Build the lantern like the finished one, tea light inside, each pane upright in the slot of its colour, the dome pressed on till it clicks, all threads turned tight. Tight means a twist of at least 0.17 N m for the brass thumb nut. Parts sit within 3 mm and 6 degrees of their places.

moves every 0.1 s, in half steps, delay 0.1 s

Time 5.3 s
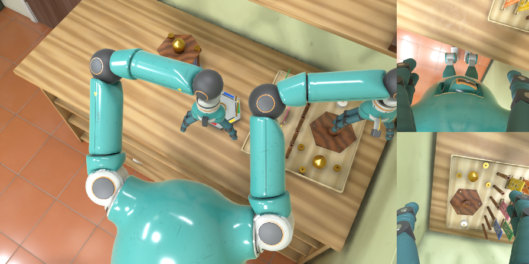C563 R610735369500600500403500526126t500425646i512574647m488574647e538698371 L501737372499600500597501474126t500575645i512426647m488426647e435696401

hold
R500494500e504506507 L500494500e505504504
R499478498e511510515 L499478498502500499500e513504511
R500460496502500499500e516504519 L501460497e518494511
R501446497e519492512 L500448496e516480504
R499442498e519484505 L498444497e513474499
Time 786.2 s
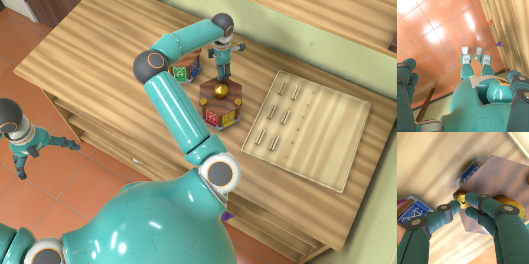C563 R513772448502600497556496417006t500488645i512511647m488511647e464694397 L396719344500600499588501547126t500575645i512426647m488426647e337686305

R499500498500384500500
R499502498500384500500
R498498501500384500500e521458488
R500500500500382500500
R499502498500390500500
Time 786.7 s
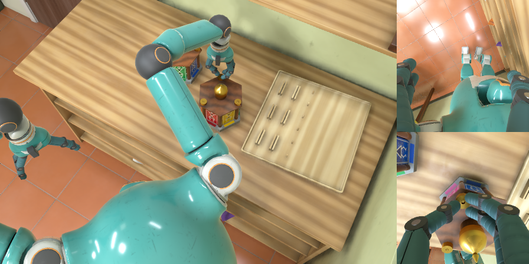C563 R513772448504600500600496501006t500488645i512511647m488511647e469684394 L396719344500600499588501547126t500575645i512426647m488426647e337686305

R499506498500432500500
R500510500500484500500
R501508502500544500500
R500508500500592500500e461556513
R500508500500616500500e458566511
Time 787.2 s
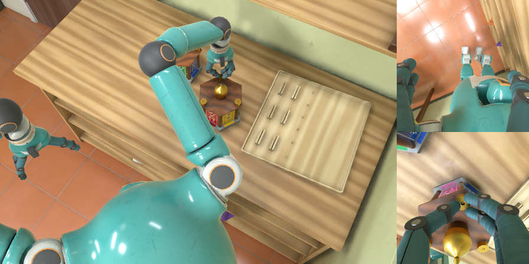C563 R513773448504600500600496498005t500488645i512510646m488511646e467686395 L396719344500600499588501547126t500575645i512426647m488426647e337686305

R500508500500620500500
R500508500501620502500i500502500
R500508500501620502500i500503501
R500508500498620501500m500501501
R498508501498620501500i500502501
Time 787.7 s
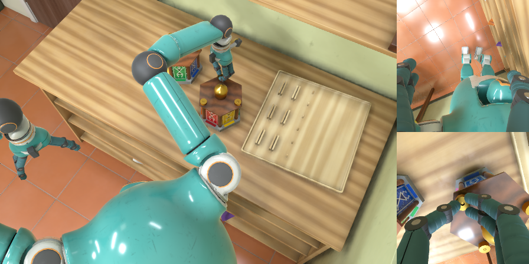C563 R514773448502600496544496410006t500488645i512512647m488511646e463697398 L396719344500600499588501547126t500575645i512426647m488426647e337686305

R498508501500620500500i500499500
R498508501500620500500i500499500e496520505
R500508500500620500500
R500508500502620499500
R498508501502620499500
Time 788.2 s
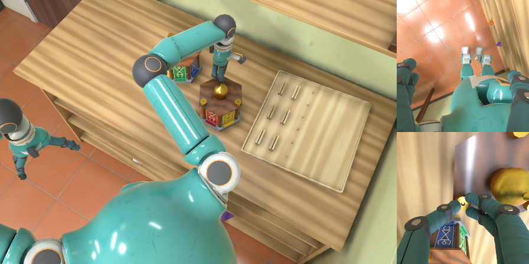C563 R514773448498600497440496420006t500488645i512511647m488511646e461702399 L396719344500600499588501547126t500575645i512426647m488426647e337686305

R498508501500620500500
R500508500500620500500
R500508500500620500500e493516500
R500508500500618500500m500501502
R500508500500618500500
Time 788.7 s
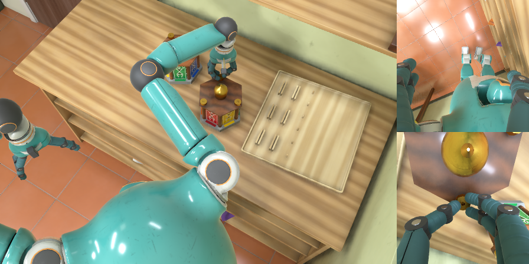C563 R513773448496600501401496516005t500488645i512511647m488511646e459706399 L396719344500600499588501547126t500575645i512426647m488426647e337686305

R498508501500622500500
R498508501500620500500
R500510500497620499500e488518495
R500508500498620501500
R500510500498620501500
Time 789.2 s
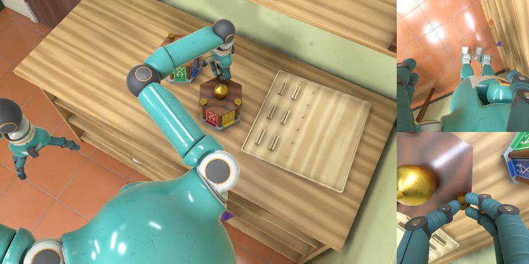C563 R513773448499600504470495595005t500488645i512511647m488510647e456711397 L396719344500600499588501547126t500575645i512426647m488426647e337686305

R500510500498620501500m500502501
R500510500498620501500
R500510500498610501500
R500510500498572501500e498510501
hold
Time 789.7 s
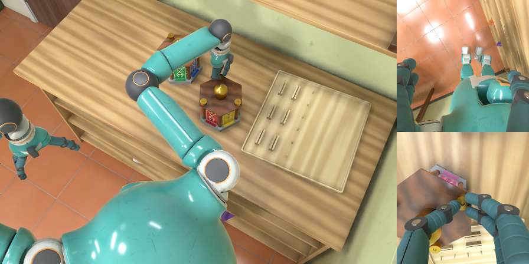C563 R513773448503600504559495580005t500488645i512511647m488510646e455715397 L396719344500600499588501547126t500575645i512426647m488426647e337686305

Rm500503502
hold
R501508497
R501502497
R501496497498494501500
R502496499500454500500
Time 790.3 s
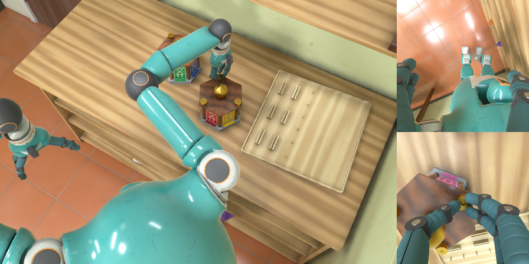C563 R513773448503600503560496580006t500488645i512511647m488511647e455714397 L396719344500600499588501547126t500575645i512426647m488426647e337686305

R500498500500410500500m500501500
R500500500500388500500m500499499e507482500
R500500500500384500500m500498499
R502500499500382500500
R502502499499382498500m500499499e510484506
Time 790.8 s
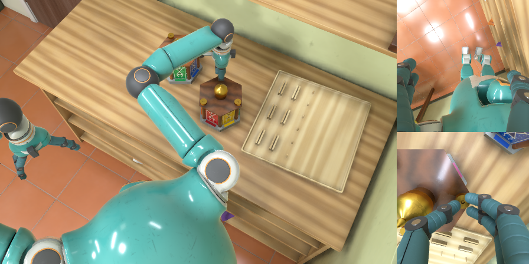C563 R513772448499600504477496597006t500488645i512511647m488512647e456711397 L396719344500600499588501547126t500575645i512426647m488426647e337685305

R501500502500382500500
R500500500500382500500
R500500500500382500500e511482503
R501500502499382498500
R501500502500384500500
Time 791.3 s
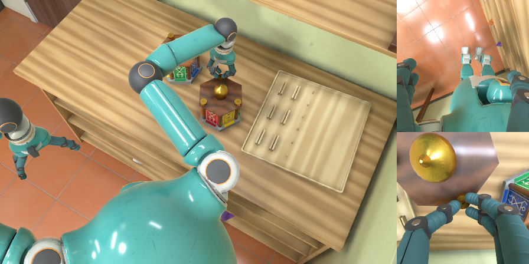C563 R513772448496600501403496524006t500488645i512511647m488511646e459706398 L396719344500600499588501547126t500575645i512426647m488426647e337685305

R501502502500384500500e511482503
R501500502500382500500
R500500500500382500500
R500500500500382500500e507478496
R498500501500384500500
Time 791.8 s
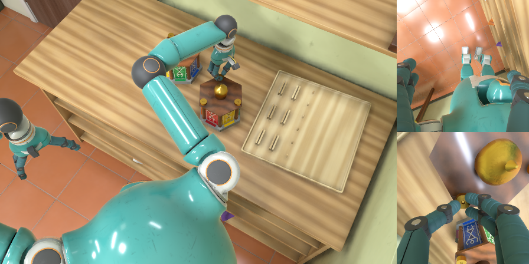C563 R514772448497600497434496425006t500488645i512511647m488511646e462701399 L396719344500600499588501547126t500575645i512426647m488426647e337686305

R499498503500384500500
R498502501499384498500
R498500501502384499500
R498500501500382500500e506470490
R499500498500382500500
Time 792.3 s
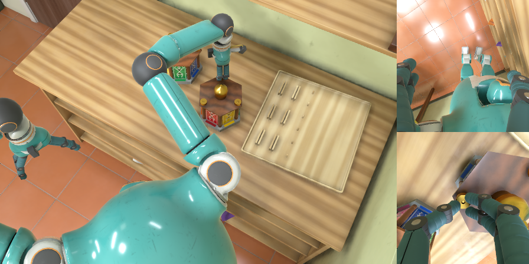C563 R513772448502600497536496407006t500488645i512511647m488511646e463695397 L396719344500600499588501547126t500575645i512426647m488426647e337685305

R497500499500384500500
R499500498500384500500
R500500500500384500500e518462492
R499500498500384500500 Le499504503
R499502498500390500500
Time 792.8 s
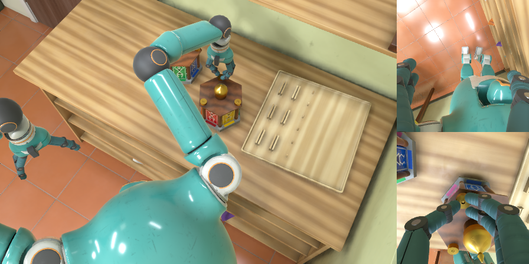C563 R513772448504600500600496500006t500488645i512511647m488511646e467685394 L396719344500600499588501547126t500575645i512426647m488426647e337685305

R499510498499432498500
R499508503500484500500
R501510502500544500500
R500508500500592500500
R501508502500614500500
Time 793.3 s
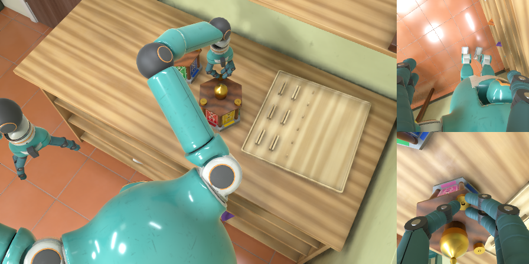C563 R513773448504600500600496497006t500488645i512511647m488511646e466687395 L396719344500600499588501547126t500575645i512426647m488426647e337686305

R501508502498618501500m500500501
R503508501501620502500e491534512
R502508499500622500500e492530509
R500508500500620500500m500501501
R498508501500620500500
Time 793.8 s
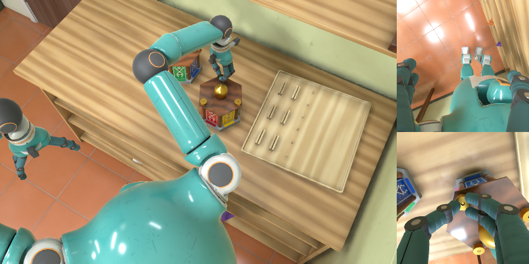C563 R514773448502600497544496410005t500488645i512511647m488510646e463695397 L396719344500600499588501547126t500575645i512426647m488426647e337686306

R500508500500620500500m500501502
R500508500501620502500m500501502
R498508501501620502500
R498510501500620500500e492522502
R500510500500618500500e491520501
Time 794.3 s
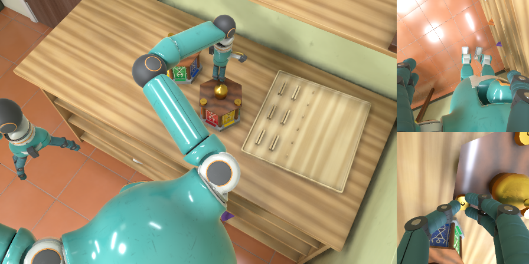C563 R514773448498600497449496414005t500488645i512511647m488510646e462702399 L396719344500600499588501547126t500575645i512426647m488426647e337686305

R500510500500620500500m500502501e491520501
R500510500500622500500e491522501
R500510500500620500500m500503502e491522501
R501510502499620498500m500503502e487524498
R499510503499620498500e487524498
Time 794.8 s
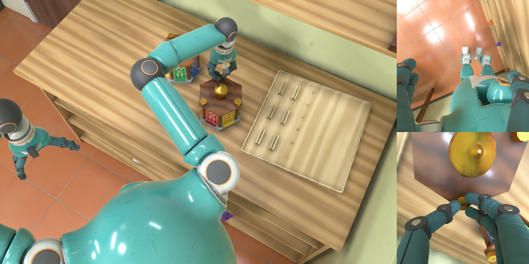C563 R513773448496600501402496517005t500488645i512511647m488511646e459706399 L396719344500600499588501547126t500575645i512426647m488426647e337686305

R500510500498618501500
R500510500498620501500
R500510500500620500500
R500510500500620500500m500503502
R500510500498620501500
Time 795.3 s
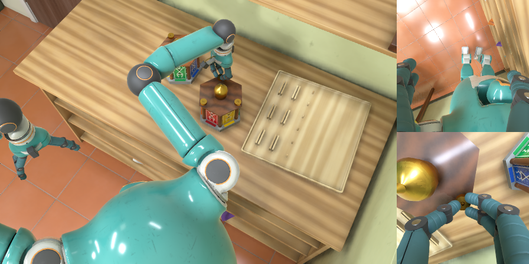C563 R513773448499600505459495591005t500488645i512511647m488510646e456711397 L396719344500600499588501547126t500575645i512426647m488426647e337686305

R501510502498620501500m500504502e495518499
R501510502498622501500t500499500e495516499
R500510500498612501500e496518500
R500510500498572501500e498514501
R502510499498528501500
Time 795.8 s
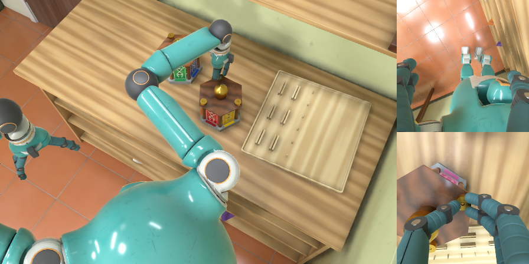C563 R513773448503600504557495582006t500488645i512511647m488511646e455714397 L396719344500600499588501547126t500575645i512426647m488426647e337686305

hold
hold
R501502497
R501496497498494501500
R502496499498454501500m500504502
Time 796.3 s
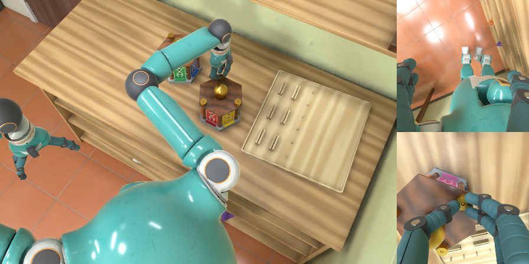C563 R513773448503600503560496580007t500487645i512511647m488512647e455714397 L396719344500600499588501547126t500575645i512426647m488426647e337686305

R502498499500408500500m500502501
R500500500500388500500m500498499e505482501
R500500500500384500500
R502500499500382500500m500497498
R502500499500382500500
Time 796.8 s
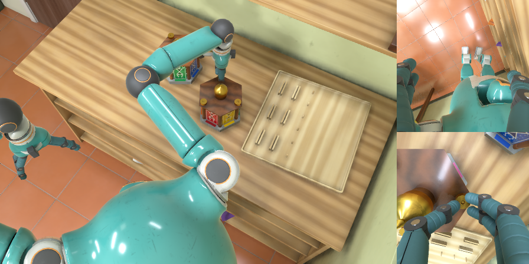C563 R513773448499600504466496594007t500487645i512511647m488512647e457710397 L396719344500600499588501547126t500575645i512426647m488426647e337686305

R501500502500384500500e512480505
R501500502500382500500
R501500502500382500500
R501500502499382498500e511482503
R501502502500384500500
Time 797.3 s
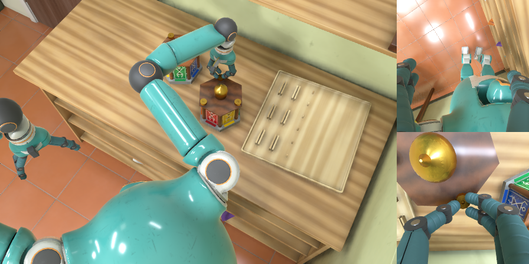C563 R514773448496600501401496513006t500487645i512511647m488511646e460705399 L396719344500600499588501547126t500575645i512426647m488426647e337686306

R500500500500384500500
R500500500500384500500
R501500502500382500500e508480498
R501500502500382500500
R498500501500384500500
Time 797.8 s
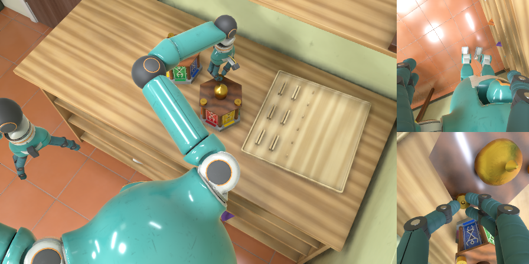C563 R514772448497600497434496425006t500487645i512511647m488511646e462700399 L396719344500600499588501547126t500575645i512426647m488426647e337686305

R498502501500382500500e507478496
R498500501500382500500
R498500501500382500500
R498500501500384500500
R500500500500384500500e507468489
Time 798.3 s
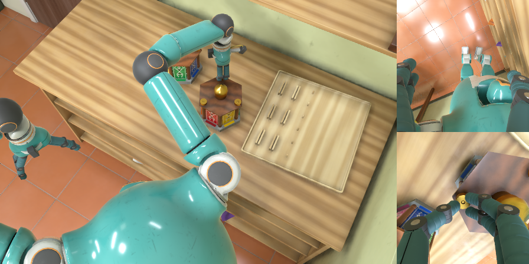C563 R513773448501600496537496407006t500487645i512511647m488511646e464694397 L396719344500600499588501547126t500575645i512426647m488426647e337686305

R499500498500382500500
R499500498500384500500
R499500498500384500500
R499500498500384500500
R499502498500392500500e528462493
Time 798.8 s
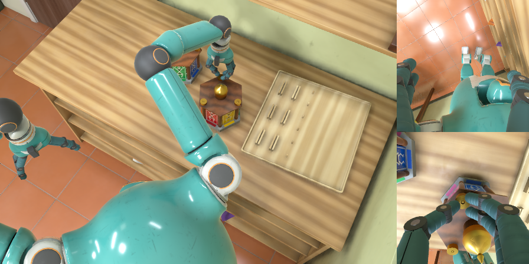C563 R513773448504600499599496490006t500487645i512511647m488511646e468685395 L396719344500600499588501547126t500575645i512426647m488426647e337686305

R500506500500432500500
R500510500500482500500
R500508500500544500500
R498508501500594500500t500501500m500501501e459554510
R499508503500616500500e461564513
